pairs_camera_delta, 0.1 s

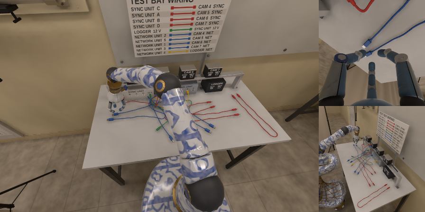R -272 16 824, -19 69 70, 50 69 -53, 32, tips 0 -24 147, 21 12 147, -21 12 147. Base. Head -8 50. Camera 1524, 0 -64 -77

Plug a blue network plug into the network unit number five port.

position x=-6 y=+5 z=+16 rotation rx=+0.2 ry=-1.1 rz=-0.1 grip=-1 thumb thumb_x=+0 thumb_y=+0 thumb_z=+0 index index_x=+1 index_y=+0 index_z=+0 middle middle_x=-1 middle_y=+0 middle_z=+0
